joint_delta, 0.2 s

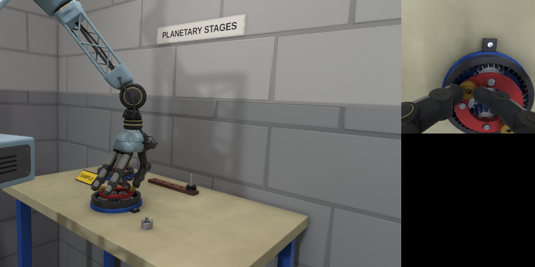R joints -32 47 -49 124 62 39 138, 581 -75 73, 1 0 -100, -94 35 0, 12, tips 0 -18 175, 30 110 169, 0 17 176, -30 111 168. Torso joints 582. Base. Camera -239 -569 348, 94 31 -11, 32 -95 5

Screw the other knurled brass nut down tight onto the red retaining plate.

R501501502499498502497497t500501500i500502498m500498500r500502499 B500500500
